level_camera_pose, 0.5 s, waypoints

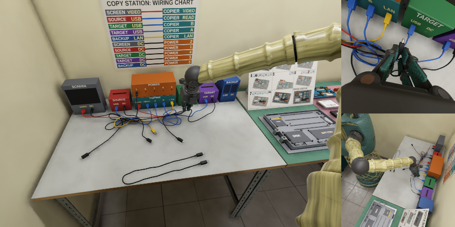R 80 533 698, -9 93 36, 97 0 23, 11. Base. Head -18 40. Camera 1413, 0 64 77, 100 0 0
R520633425491593536597500523011 B500500500 E500500

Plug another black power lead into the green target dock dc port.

R533643431495592538599500515009
